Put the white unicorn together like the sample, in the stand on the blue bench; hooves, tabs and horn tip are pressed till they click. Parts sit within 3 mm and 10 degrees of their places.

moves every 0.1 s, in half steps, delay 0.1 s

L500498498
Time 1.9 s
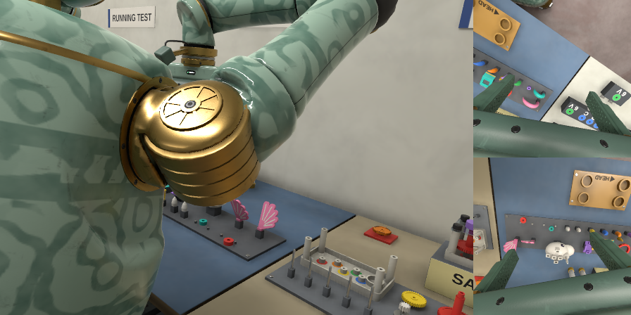C515 R483537424500600500408500540110e543476382 L399534467499600500409499540110e334488437

R500494498 L500494498
R499484496e502494500 L500484498e500490498
R499470496502500500500e502484498 L499470496502500500500e499476496
R499456496e497472494 L497458494e499464494
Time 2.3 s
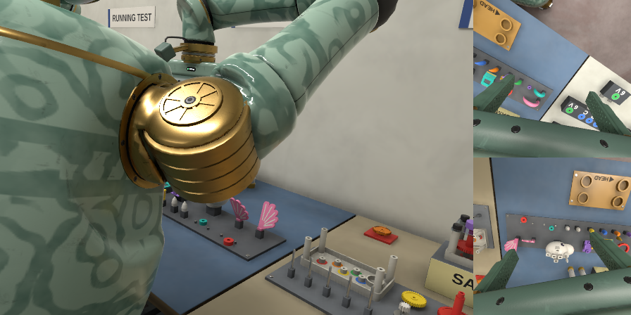C515 R483533424500600500408500540110e543474381 L399531466499600501409499540110e334485436

R499448496e494462491 L497448496e500456492
R500444498e492458489 L500444498e504452491
R500452500e492462491 L500452500e505456493
R500460500e493464493 L500460500e503460493
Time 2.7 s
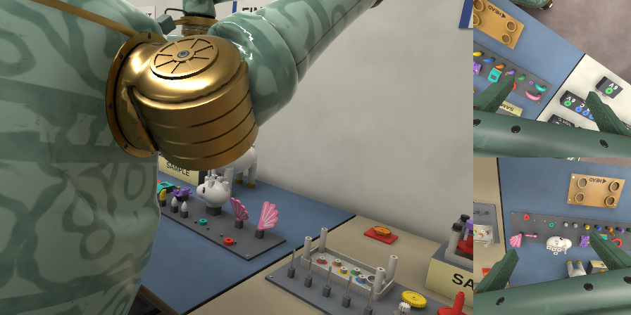C515 R483521424500600500408500540110e541466379 L398518466499600501409499541110e334475434

R500460498e492462491 L500460500e503460493
R500460498e494464491 L500462498e501460494
R500460498e493464493 L500460498e501460494
R500460500e493462493 L500458500e503458495
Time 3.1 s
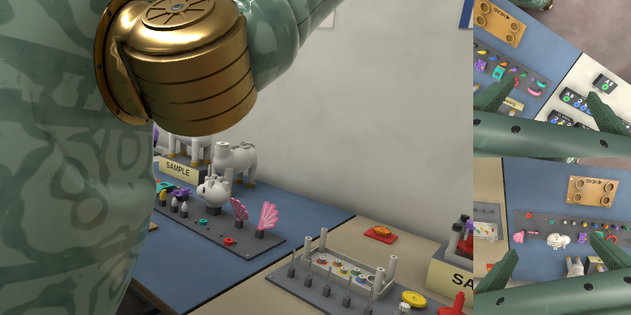C515 R483513424500600500408500540110e540457377 L399511466500600501409499540110e335466433

R500458500e493462493 L500458500e503458495
R500458502e493462493 L500460500e503458495
R500462500e493464493 L500462500e504462497
R500464500e495466495 L500464502e504464497
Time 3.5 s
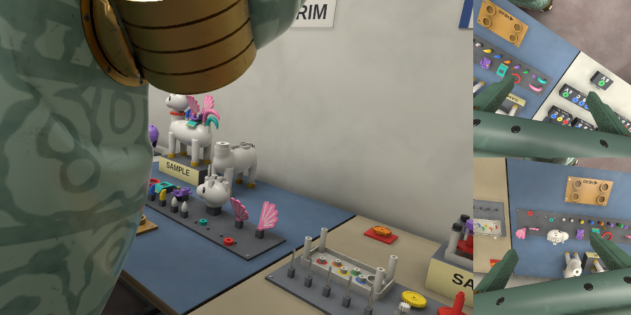C515 R483504424500600500408500540110e538449375 L399502466499600501409499541110e336457432

R500472500e495470497 L500472500e502468500
R500486502e498482500 L500486500498500500500e502480502
R500496502498500500500
hold
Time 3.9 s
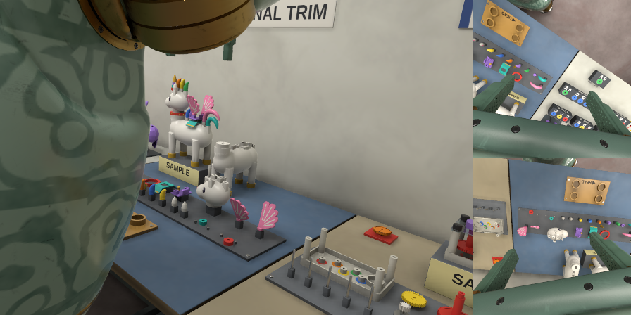C515 R483501424500600499408500540110e538445375 L399498466499600500409499541110e336453432

hold
hold
hold
B500501497
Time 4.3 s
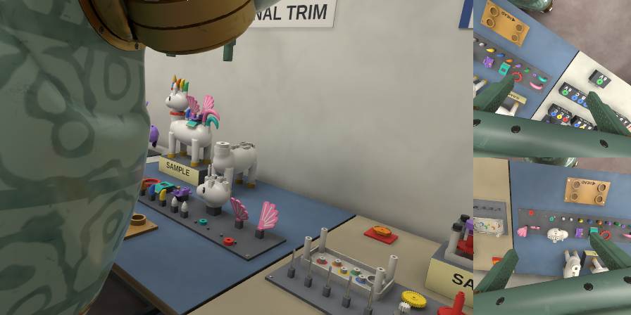C515 R483501424500600499408500540110e538445376 L399498466499600500409499540110e336453432

B501503489
B501506478
B502510466
B503513455
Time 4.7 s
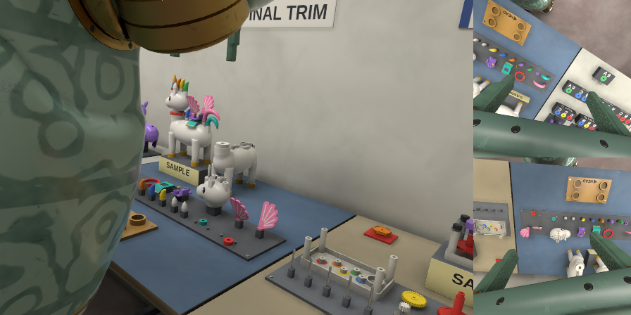C515 R486501422500600499411500545110e538445370 L405498470499600500411499546110e340453439

B503516446
B504518438
B505519432
B505521426
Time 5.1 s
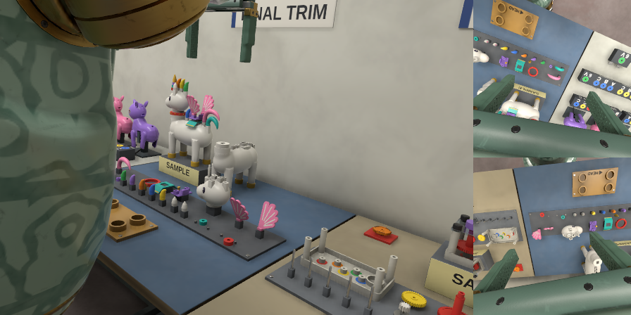C515 R496501414500600499422500563110e536445355 L426498477499600500423499564110e354453459

B505522423
B505522422
B505522423
B505521426
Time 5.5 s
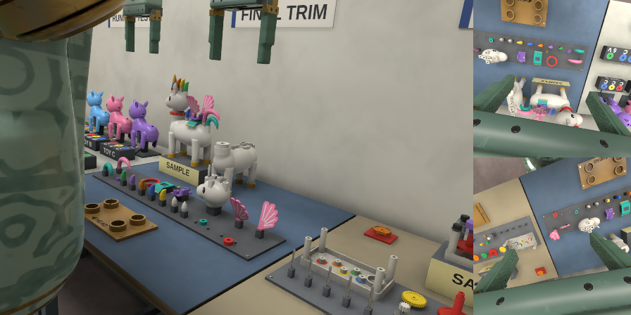C515 R504501404500600499437500578110e529445335 L449498480499600500438499578110e377453479

R500500498 B505520431
B504518436
B504516443
L500498498 B503514452
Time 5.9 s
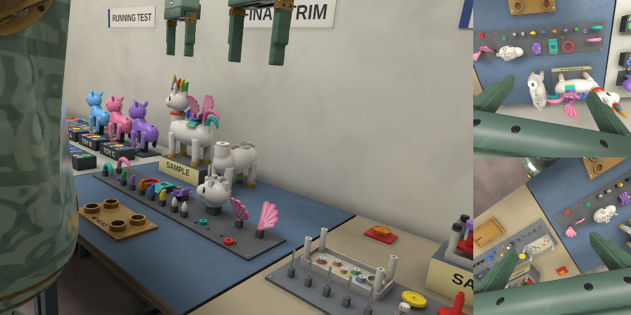C515 R509501393500600499454500589110e521445321 L470498479499600500454499589110e400453491

B502511464
B501507475
B501503487
hold
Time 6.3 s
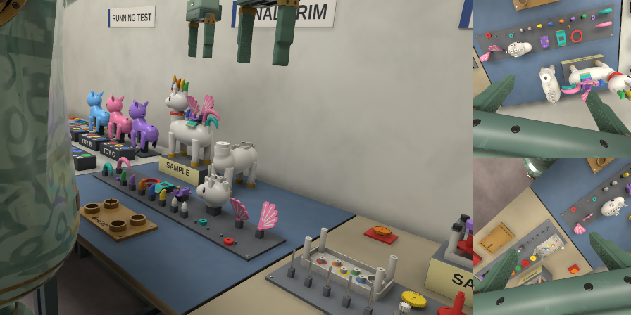C515 R511501388499600499461500592110e516445315 L479498477499600501462499592110e410453495

hold
hold
hold
R509506494500514500460 L511516504505494503500
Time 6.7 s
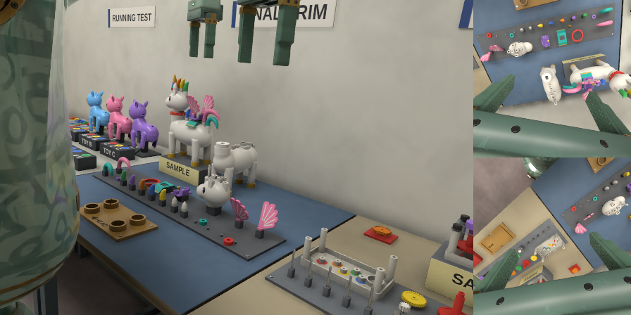C515 R511501388499600499461500592110e517445315 L479498477500600500462499592110e410453495

R520514488500528500460 L527536511507490507500
R528518486500534500460 L544556516512484508500
R528516486500536500486 L553570520516478511500
R524516487500534500500 L558576524517476513500
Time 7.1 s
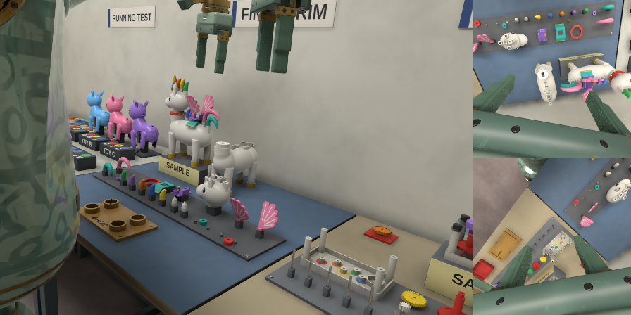C515 R516504386499600499484501599060e518448312 L487510480492599508451489587110e421453493

R524516487500534500500 L559578523516476511500
R524516487500534498500 L560580525518476511500
R524516487500534498500 L560580525520474510500e592550470
R524516487500534500500 L555580522518474511500
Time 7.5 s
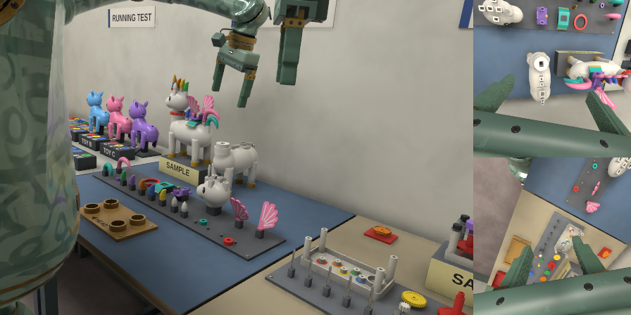C515 R522509382500600499513501599060e519450310 L502529486478596519436471572110e441460487

R526516487500534500500 L551584521518476511500e586568459
R526516487500534500500 L544584518514482510500e570572460
R524516487500534500500 L533580512509488506500e554570465
R522514488502534498500 L520564508507492503500
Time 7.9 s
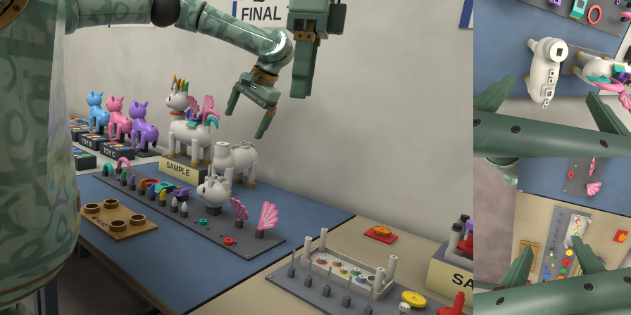C515 R527512380499600499535501594060e520453307 L510544489469592524431461561110e457475478

R522516488500534498500 L511544504504496501500
R524514487500534500500 L507520503504498499500
R524516487500534500500
R520514488500530500500
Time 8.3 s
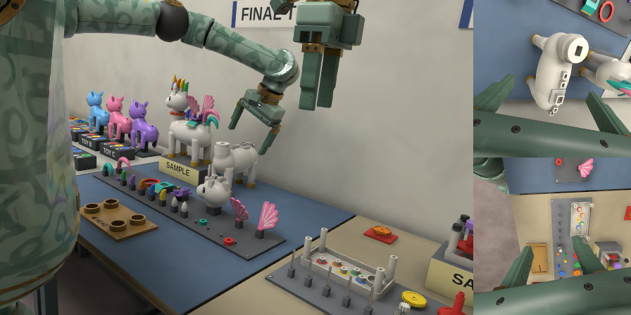C515 R533516377500600499560501580060e521456305 L512550490468591525430459558110e460480476

R517512491500524500500
R509506494500514498500
hold
hold
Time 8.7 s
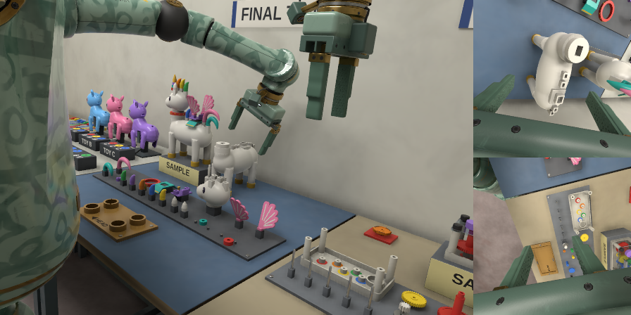C515 R535517376500600499567500574060e522457304 L512550490468591526430459558110e460480476

hold
hold
hold
R498498500
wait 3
L493516503
L486536511
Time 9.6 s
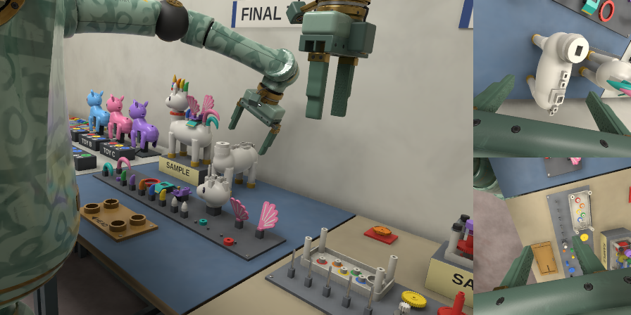C515 R535517376500600499567501574060e522457305 L512551490469591526430459558110e460480476

L481552516
L479558518
L477558519502498500500
L479552516
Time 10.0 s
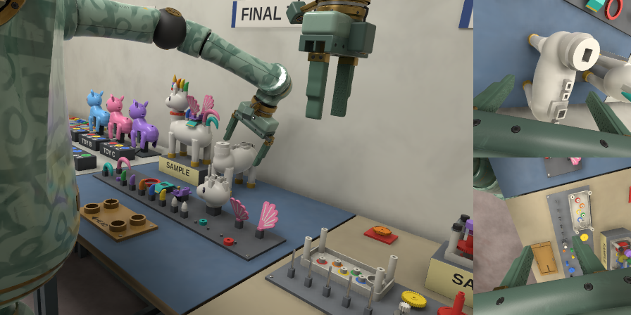C515 R535517376500600499567501574060e522457305 L508564494468591526429459558110e458487478

L484540511
L491526508
L494512503
hold
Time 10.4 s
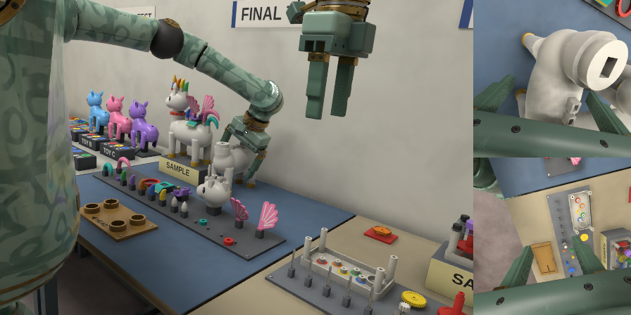C515 R535517376500600499567501574060e522457305 L506570496468591526429459557110e457491479

hold
hold
L500498500500500500460
L500498500500500500460
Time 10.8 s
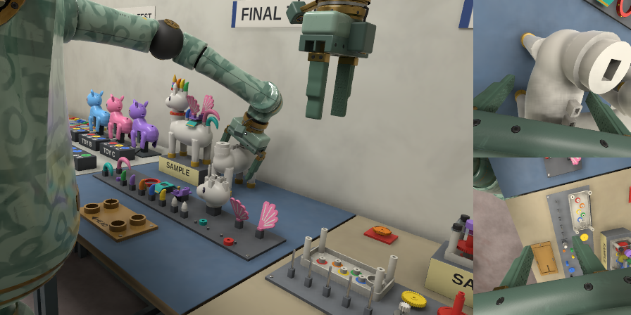C515 R535517376500600499567501574060e522457305 L505570496468591526429459557083e457491479

L500500498500500500460
L498500498500500500460
L500500498500500498460
L500500500500500500490
